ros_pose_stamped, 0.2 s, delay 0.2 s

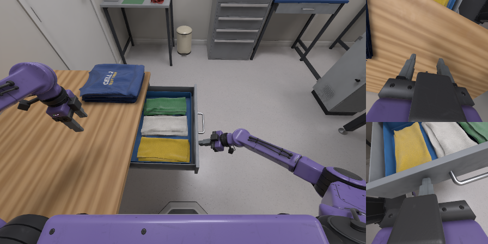R 474 -100 753, 16 79 -59, 98 -20 0, 0. L 440 393 1011, 0 0 -100, -99 -15 0, 56. Base. Head 0 56. Camera 120 -1 1481, 56 0 -83, 0 -100 0
right_pose: {position: {x: 0.4744, y: -0.0998, z: 0.7526}, orientation: {x: -0.693, y: -0.562, z: -0.350, w: 0.286}}
right_gripper: {position: 0.0000}
left_pose: {position: {x: 0.4397, y: 0.3935, z: 1.0115}, orientation: {x: -0.759, y: 0.651, z: 0.000, w: 0.000}}
left_gripper: {position: 0.0563}
base: {forward: 0.0000, left: 0.0000, turn_left: 0.000}
head: {pan: 0.000, tilt: 0.976}

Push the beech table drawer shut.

right_pose: {position: {x: 0.4760, y: -0.0596, z: 0.7532}, orientation: {x: -0.692, y: -0.561, z: -0.351, w: 0.287}}
left_pose: {position: {x: 0.4402, y: 0.3942, z: 1.0111}, orientation: {x: -0.759, y: 0.651, z: 0.000, w: 0.000}}
base: {forward: 0.0000, left: 0.0000, turn_left: 0.001}
